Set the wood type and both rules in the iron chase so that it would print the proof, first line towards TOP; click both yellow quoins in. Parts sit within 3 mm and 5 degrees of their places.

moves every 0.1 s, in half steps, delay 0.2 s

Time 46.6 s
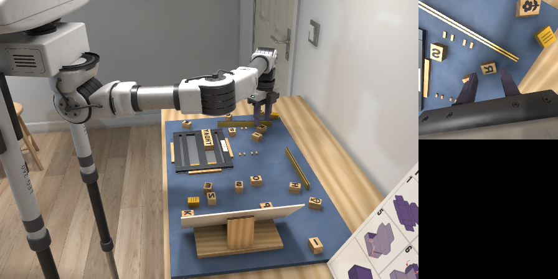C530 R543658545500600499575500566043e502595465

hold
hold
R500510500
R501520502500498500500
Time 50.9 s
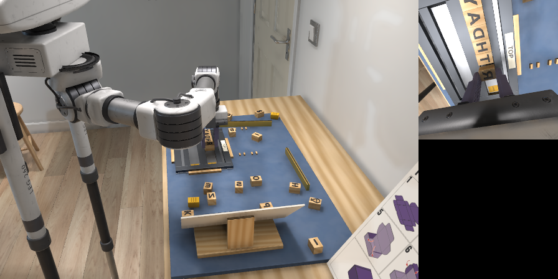C530 R496659509501600500599499513029e483591420

R501506502
R501510502
R501510502
R499510503
R500510504
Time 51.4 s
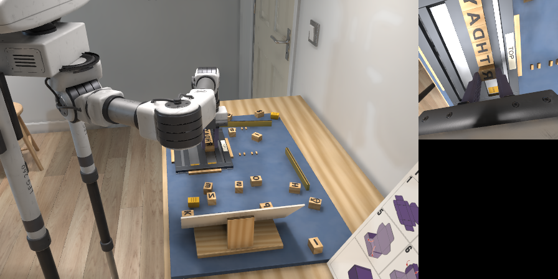C530 R496661509501600500599499513029e483592421

R500508504
R499506503
R500506500
R500506500
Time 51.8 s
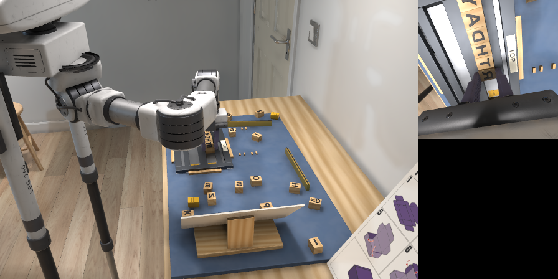C530 R496663510501600500599499513029e484593422

R500504500500500500510
R500502500500500500508
hold
hold
hold
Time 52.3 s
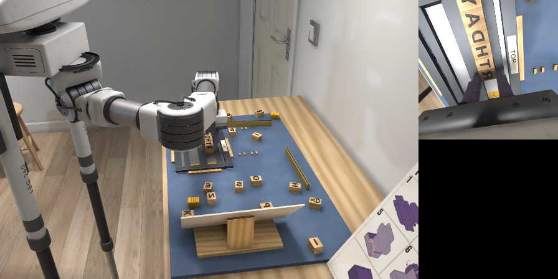C530 R496663510501600500599499513029e484593422

hold
hold
hold
R500490500
R501480502500502500500
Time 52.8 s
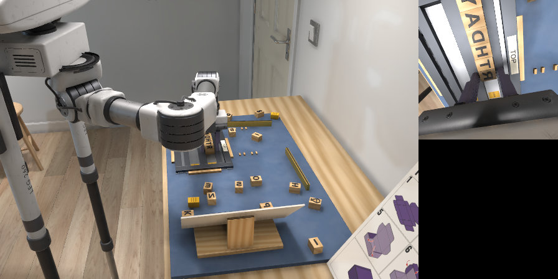C530 R496663510501600500599499513037e484593422

R508470503500506500500
R519464510500512500506
R549468527500530500500
R580478542501550502500
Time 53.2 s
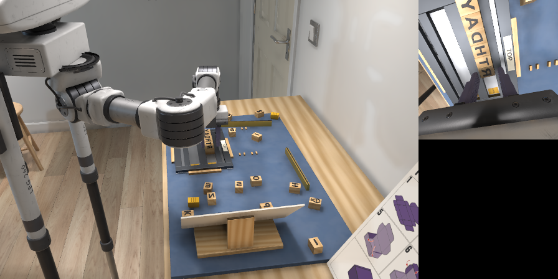C530 R498657511501600500600499508037e484590422

R604488555501564502500
R614496559500572500500
R614504559499572498500
R604510555499566498500
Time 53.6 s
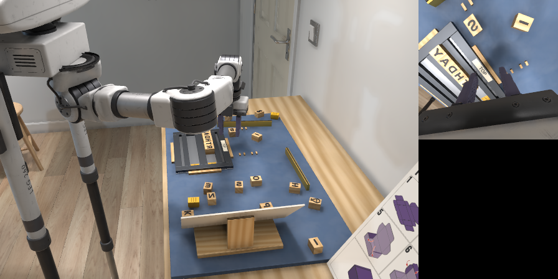C530 R519654522500600500593500463043e493589436

R574514538500546500500
R542516520500526500500
R518514508501512497500
R505512502501504497500
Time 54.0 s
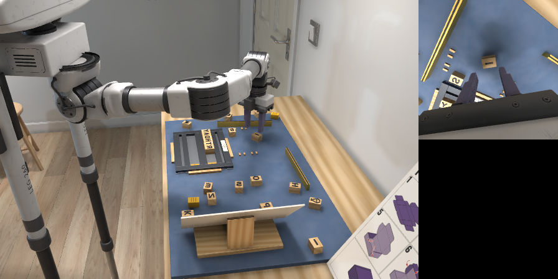C530 R536657530499600500574500433043e498590449

hold
R500502500
hold
hold
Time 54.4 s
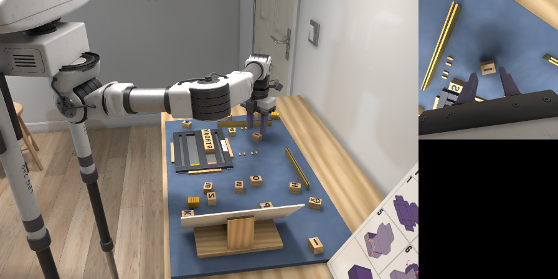C530 R536658531500600500573500431043e498591450

R500510500
R503522501
R503526501e504522505
R500522500
R498514501
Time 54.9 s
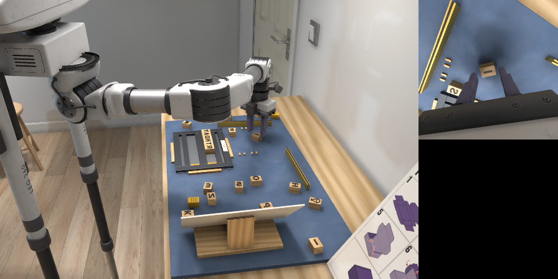C530 R537662531500600500573500431043e499594450

R500508500
R500504500
hold
R500500500498502501481
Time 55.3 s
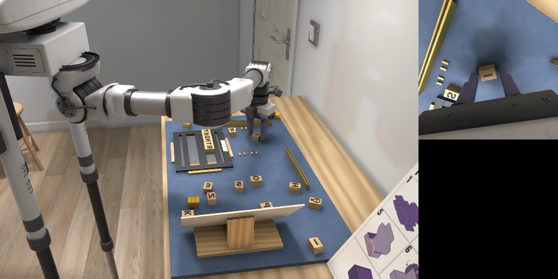C530 R536664531501600500573500432043e499595450

hold
R500500500500500500500
hold
hold
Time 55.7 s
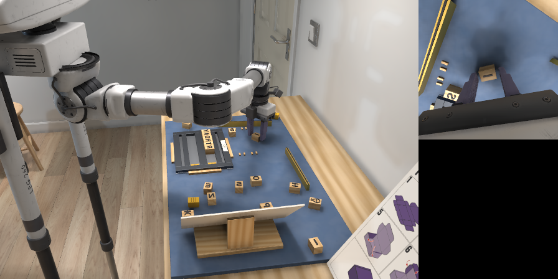C530 R537664531500600500572500431030e499595450

hold
R500500500500500500493
R500500500500500500504
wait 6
R500490500
R500476500
R494464496499496498500
R485460489500490500500
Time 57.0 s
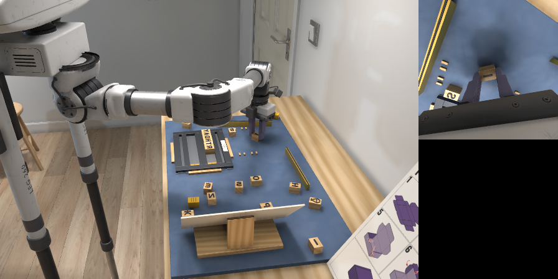C530 R536663531500600500572500431029e499594450

R465464475500476500500
R442472460500462500500
R424484445500452500500
R415494438501446502500
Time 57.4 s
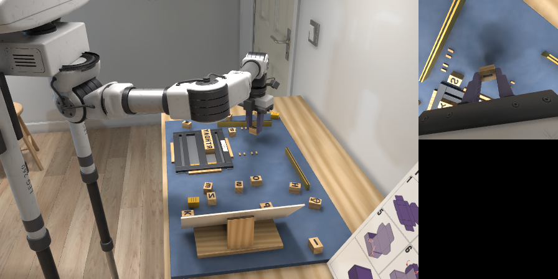C530 R531655527501600500581499441029e495589442

R409500436499442503500
R410502438498442501500
R416506442500446500500
R424514447501450502500
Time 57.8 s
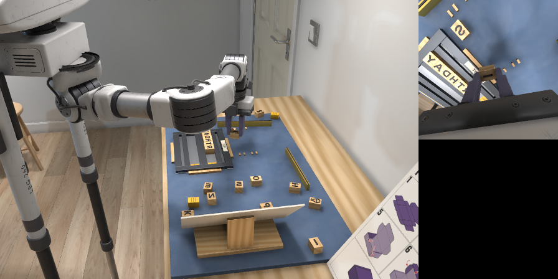C530 R512653514501600500598499479029e486588426

R445520461499464503500
R468524478499480503500
R486522490
R497516497500498500500
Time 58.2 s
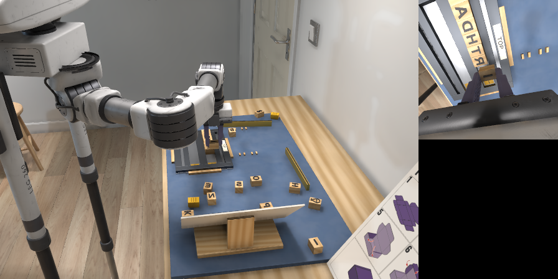C530 R498657504501600500599499510029e479590416

R500508500
hold
hold
hold
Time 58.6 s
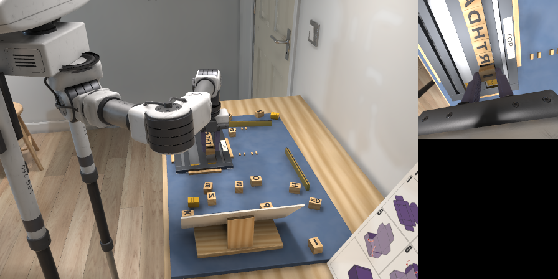C530 R497659504500600500599500512029e479591416

R501502502
R501504502
R501506504
R500508504
R499510503
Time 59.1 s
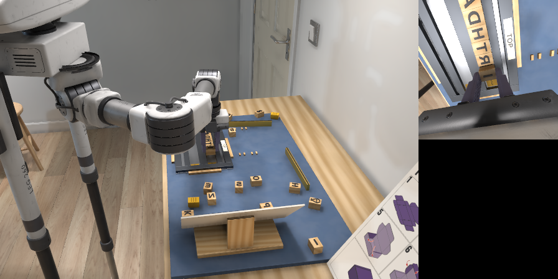C530 R497660504500600500599500512029e479592416

R499510503
R499510503
R501508502
R501506502
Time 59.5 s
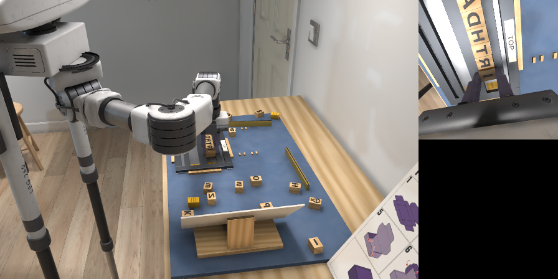C530 R497662505500600500599500512029e480593417

R500504500
R500504500500500500510
R500502500500500500508
hold
hold
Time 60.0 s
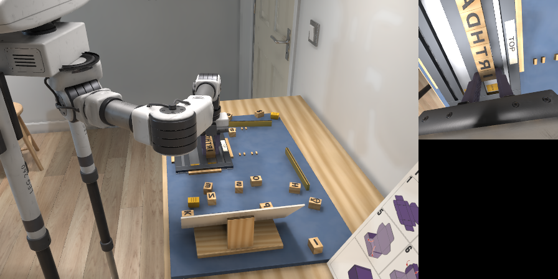C530 R497663505500600500599500512029e480593417

hold
hold
hold
hold
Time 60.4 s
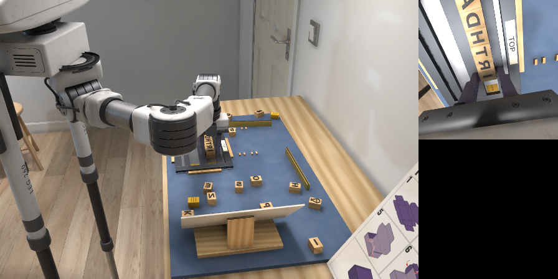C530 R497663505500600500599500512037e480593417

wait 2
R500492500
R500480500
R502470506500504500500
R504464516500514500506
R511468541500536500500
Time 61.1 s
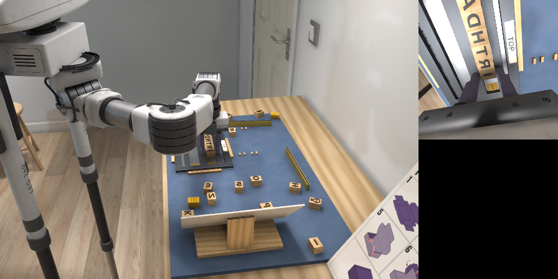C530 R497661505501600500599499512037e480591417

R517478566500558500500
R520488587500576500500e555492584
R522496597500586500500e555498590
R525500600500588500500
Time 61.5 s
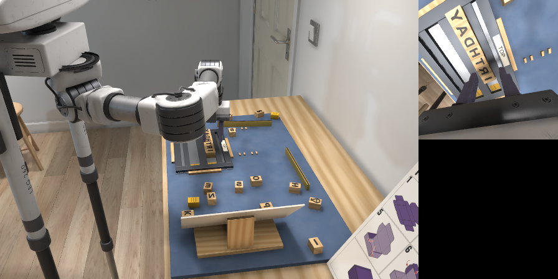C530 R500655516501600500598499479043e489588430

R525500600500588500500
R523500600500590500500
R523500600500590500500
R526500602501590497500
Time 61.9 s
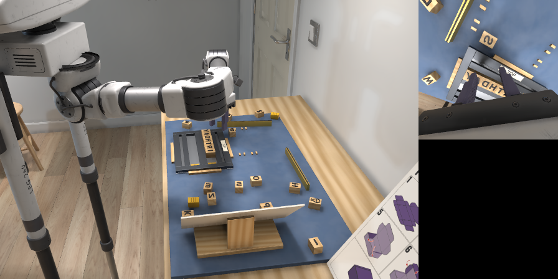C530 R505654538500600500564500423043e498586452

R525500600501590497500
R523504594500584500500
R521508584500574500500
R516514558502554499500
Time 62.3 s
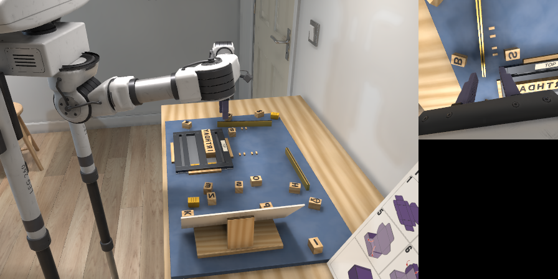C530 R510654560500600500501500400043e502586474

R508516533502532499500
R505514513500514500500
R501510504
hold
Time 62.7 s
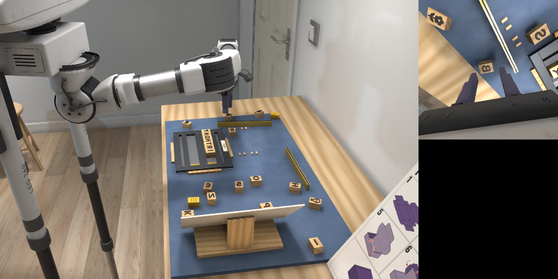C530 R513657571500600500467500406043e502587483

hold
hold
R500512500501500497500
R499524498
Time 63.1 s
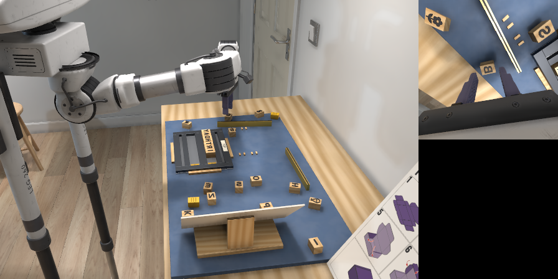C530 R513658571500600500466500406043e502588483

R499526498
R502522499
R500514500
R500508500
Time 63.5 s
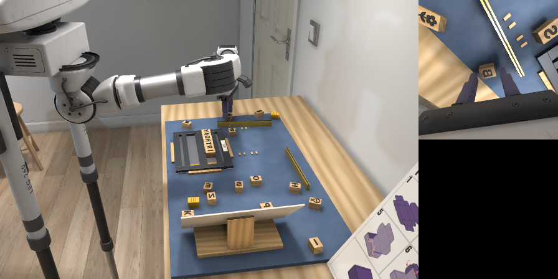C530 R513663571501600500466500406043e502590483

R500504500
hold
R500500500500498500481
hold
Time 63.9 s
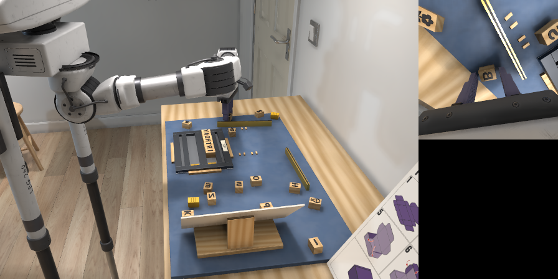C530 R513664571501600500466500406043e502590483

hold
hold
hold
hold
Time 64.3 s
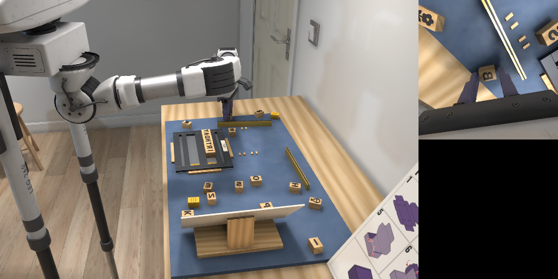C530 R513664571501600500467500406029e502590483

hold
R500500500500500500493
R500500500500500500504
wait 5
R500488500
R500476500
R498464494500496500500
R496458482500486500500
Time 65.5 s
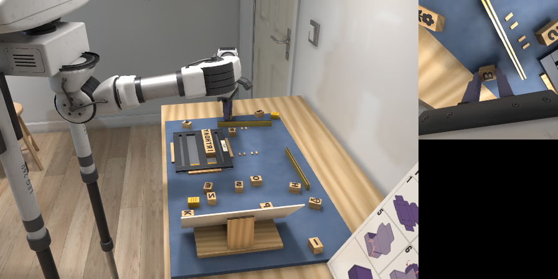C530 R513663571501600500467501406029e502589483

R491462454500464500500e499486451
R485472427500442500500e497490424
R481484405500426500500e492496400
R477494393500416500500
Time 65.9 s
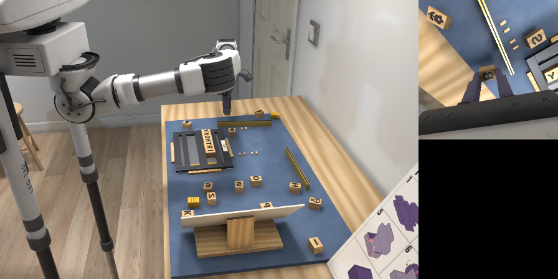C530 R512655564501600500486501401029e502586472

R476500391498412501500
R477502389498410501500
R477502389498410501500
R477500389498410501500
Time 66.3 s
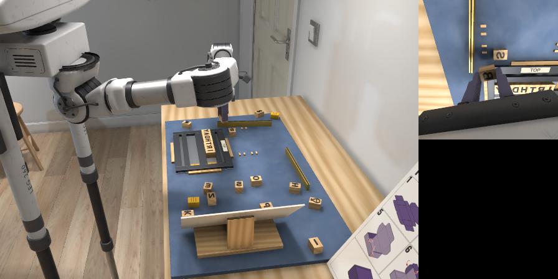C530 R507653541502600501548500412029e497586448

R475500390498412501500
R476502391498412501500
R478508397498416501500
R482514406498424501500
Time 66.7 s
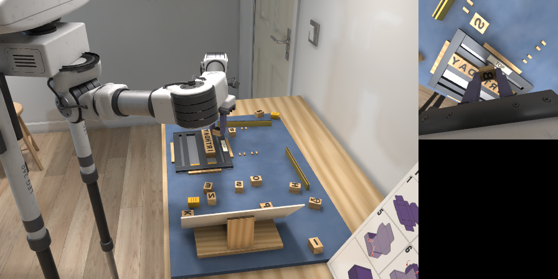C530 R502653516501600500592499461029e485587425

R488520434498446501500
R492522462498468501500
R496520484500486500500
R499516496500496500500
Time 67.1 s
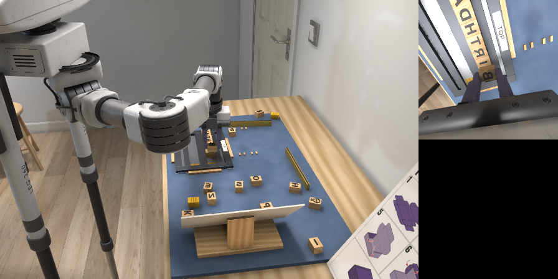C530 R498657499501600500600499509029e475590412

hold
hold
hold
R501502502
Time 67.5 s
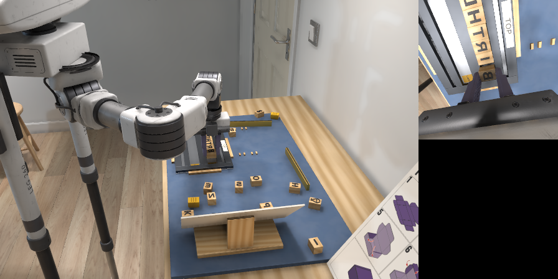C530 R498659498501600500599499513029e475591412

R501508502
R500510504503500501500
R500510504
R501510502500500500500
R499510503
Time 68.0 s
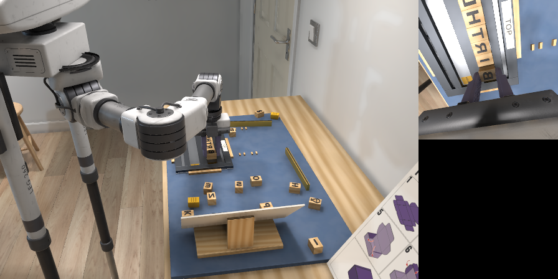C530 R498661499500600501599500512029e475593412

R499510503
R499506503
R501504502
R501504502
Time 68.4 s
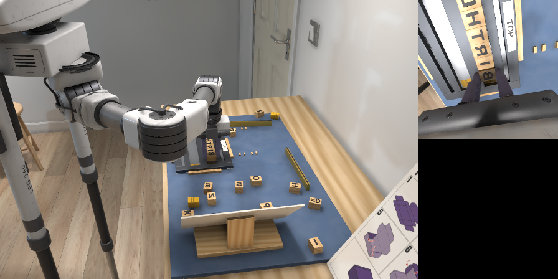C530 R497663499500600500599500512029e476594412

R500504500500500500510
R500504500500500500508
hold
hold
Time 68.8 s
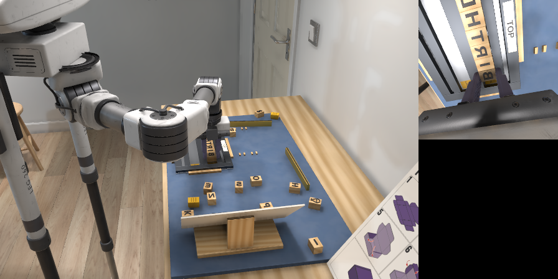C530 R498663499501600500599499512029e476594412

hold
hold
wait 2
R500492500
R500482500
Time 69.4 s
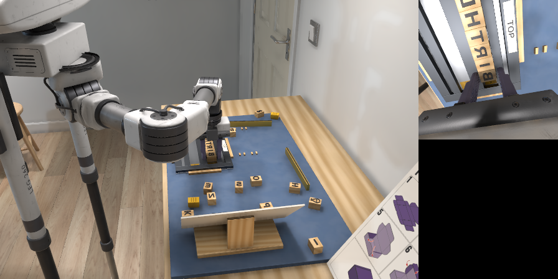C530 R498664499500600500599500512037e476594412

R503470497500506500500
R510466492500516500506
R526468479500538500500
R541478467500562500500e480492482
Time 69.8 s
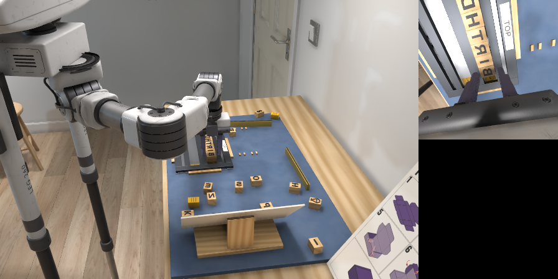C530 R498658498501600500600499507037e475591412

R554488456500580500500e481498484
R561496451501590502500
R562500449501594502500
R562502449500596500500
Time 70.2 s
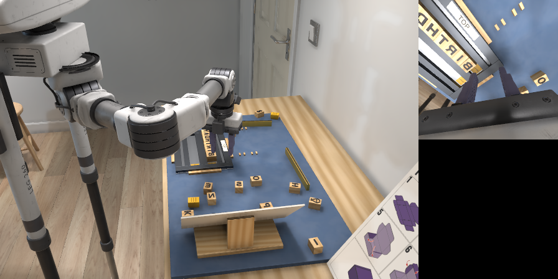C530 R511655488500600501583501444043e471589408

R562500449499596498500
R562500449500596500500
R563500451500594500500
R563500451500594500500
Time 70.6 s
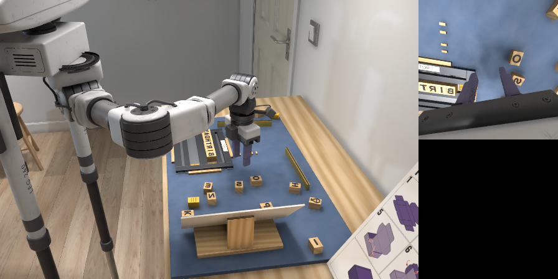C530 R523655478500600501533501406043e468588407

R563500451500596500500e503500503
R562500449498596501500e506504504
R562500449498594501500e509502507
R563500451500594500500e513494512
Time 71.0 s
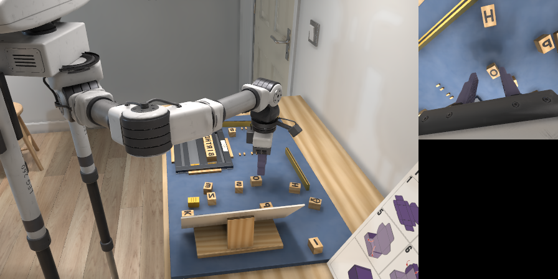C530 R537655467500600501462501407043e469588407

R562500449500596500500e513496512
R562500449500596500500
R563502451498594501500
R563502451498594501500
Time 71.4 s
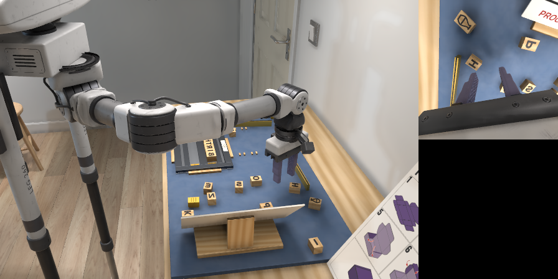C530 R550655456500600501410501456043e473587410

R559504452500590500500
R552508457500580500500
R536512471499556498500
R520516484497532499500
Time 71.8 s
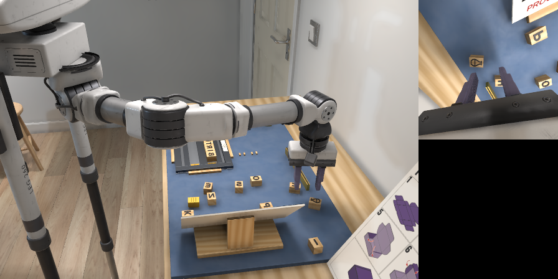C530 R563656445500600501402500521043e478588416

R510514492500514500500
R504510499500504500500
hold
hold
